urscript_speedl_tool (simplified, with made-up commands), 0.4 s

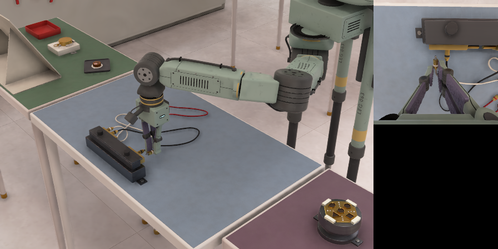R -108 877 1243, 0 100 0, -65 0 76, 9. Base. Camera 938, -1 54 84, 100 2 0

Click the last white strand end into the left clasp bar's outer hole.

speedl(in_tool([0.011, 0.001, 0.001, 0.01, -0.12, 0.00]), a=5)
rq_move(255)
set_base([0.000, 0.000, 0.000])
